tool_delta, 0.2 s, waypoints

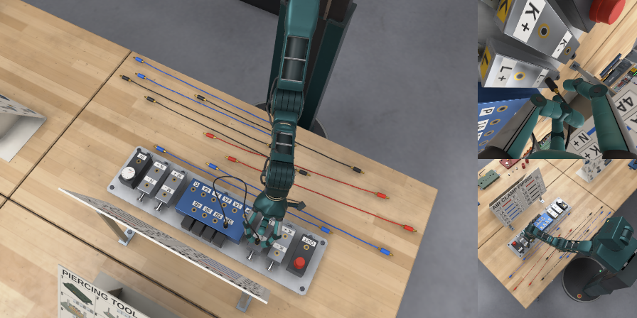R 85 1146 315, -25 73 -63, -27 -68 -68, 30, tips 0 30 106, 17 10 152, -17 10 152. Base. Camera 1233, 2 90 44, 100 -2 0

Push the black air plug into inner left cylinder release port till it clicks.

R500501488499500500499t500500500i500500500m500500500 B500500500
